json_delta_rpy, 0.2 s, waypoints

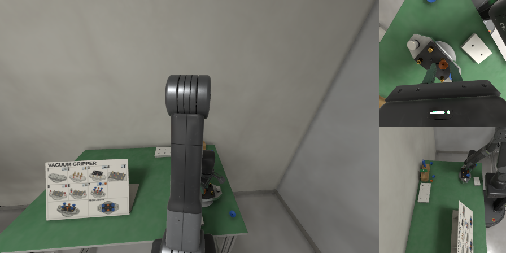R 357 -125 960, 1 0 -100, -77 64 0, 33. Base. Camera -78 -8 1601, 87 -7 -49, -8 -100 0

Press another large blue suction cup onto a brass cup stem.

{"arm": {"position": {"x": -12.2, "y": -16.1, "z": 9.8}, "rotation": {"roll": 0.0, "pitch": 0.1, "yaw": 0.0}, "grip": 0.46}, "base": {"forward": 0.0, "left": 0.2, "turn_left": 0.0}}
